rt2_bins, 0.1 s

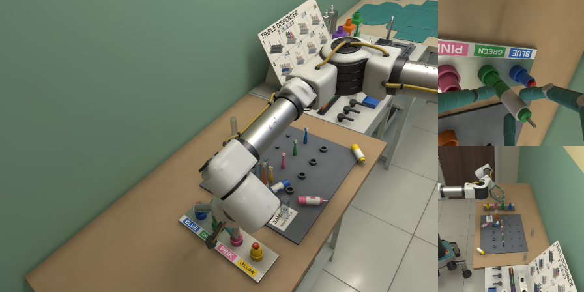R 652 -182 948, 43 -46 -78, 53 -58 62, 34, tips 0 -29 199, 19 8 196, -19 8 196. Base. Camera 452 269 1610, 25 -70 -67, -96 -24 -11

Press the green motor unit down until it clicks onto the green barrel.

0 128 128 129 142 141 128 193 128 128 128 129 129 128 127 129 128 128 128 128
